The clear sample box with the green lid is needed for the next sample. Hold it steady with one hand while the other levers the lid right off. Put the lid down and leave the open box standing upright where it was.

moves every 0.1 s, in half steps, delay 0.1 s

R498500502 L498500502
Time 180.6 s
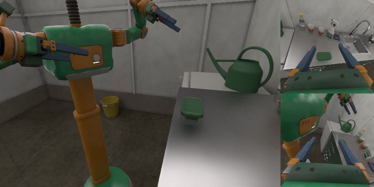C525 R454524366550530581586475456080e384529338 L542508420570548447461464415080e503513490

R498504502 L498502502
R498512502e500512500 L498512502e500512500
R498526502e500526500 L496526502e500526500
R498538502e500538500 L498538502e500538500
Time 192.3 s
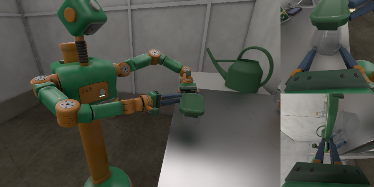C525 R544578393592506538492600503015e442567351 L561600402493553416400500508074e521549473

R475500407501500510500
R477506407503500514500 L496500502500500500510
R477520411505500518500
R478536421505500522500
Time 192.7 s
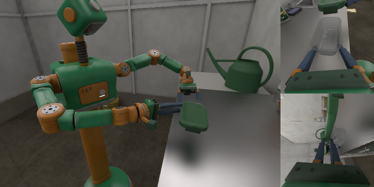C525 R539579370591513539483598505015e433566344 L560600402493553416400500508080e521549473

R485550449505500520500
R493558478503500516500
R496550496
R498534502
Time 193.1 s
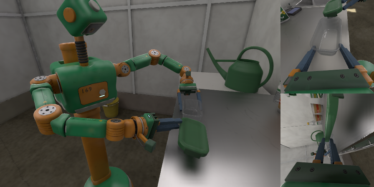C525 R537588361589523541472596508015e433567344 L560600402493553416400500508080e521549473

R496516502
R496504500 L496498500
hold
hold
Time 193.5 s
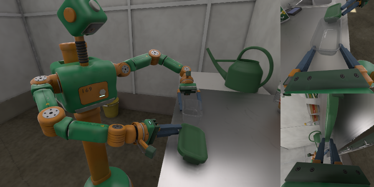C525 R537593361588524540471595508015e434569345 L561600402493553416400500508080e521549473

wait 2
R496498502 L494500502
L494500504
R496498502
hold
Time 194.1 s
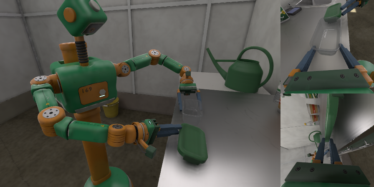C525 R537593361588524540471595508015e434569345 L560600402493553416400500508080e521549473

hold
hold
R496504502
R496508502
R496510502
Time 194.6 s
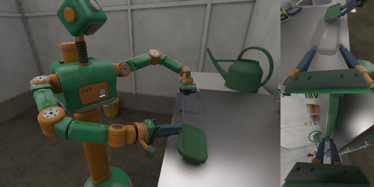C525 R537593361588524540471595508015e434570345 L560600402493553416400500508080e521549473

R496510500
R496498502
hold
hold
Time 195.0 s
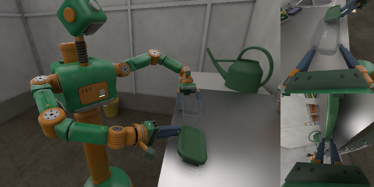C525 R537594361588524540471595508015e434571345 L560600402493553416400500508080e521549473

hold
R496498500
hold
R496500502500500500513
R498500502498500508500 L496498506
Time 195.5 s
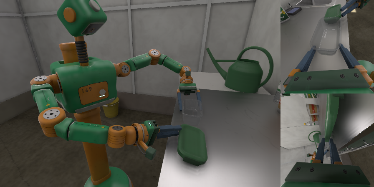C525 R537594361588524540471595508015e434570345 L560600402493553416400500508080e521549473

R498502500491500520520 L497498516
R500504502486500527500 L499498526
R502506502484502531506 L500496536
R502506500484502533500 L498494540
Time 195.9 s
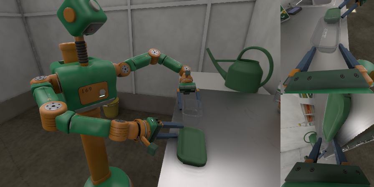C525 R537595362584537539459591503038e437563346 L561600405493553416400500508080e520548474

R500504500484502533500 L498492540
R492500498486502529500 L498490538502500500500
R480498495489502521506 L498486536506500500500
R466488492493500514500 L498480536510500499500
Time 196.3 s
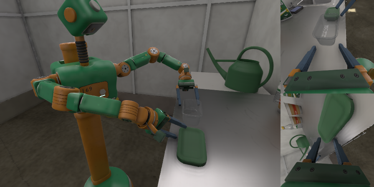C525 R538596362572560533438578494044e444553353 L561599414493553416400500508080e519546475

R454474491496500508506 L496478534516500499500
R450456493 L496472528520500499500
R454444493500500502504 L497468522520500497500
R466446496 L497472516516500497500
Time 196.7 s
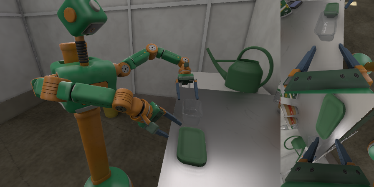C525 R530591360568567531432573491056e438543350 L562594421494562422400500508080e517540475

R478456499 L497478510512500499500
R488474501 L498486506508500500500
L498494502
hold
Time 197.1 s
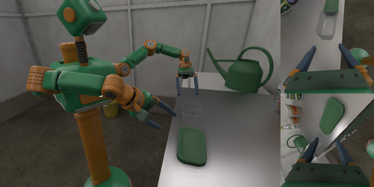C525 R525582359567567531432573491060e434537349 L562589423494570429400500508080e515535474

hold
R496498502 L496498500
hold
hold
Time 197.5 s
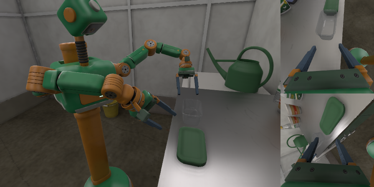C525 R525582359567567531432573491060e434537348 L562589423494570429400500508080e515535474

hold
hold
hold
hold
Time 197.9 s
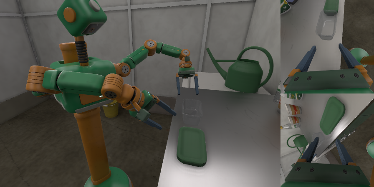C525 R525582359567567531432573491060e434537348 L562589423494570429400500508080e515535474

done
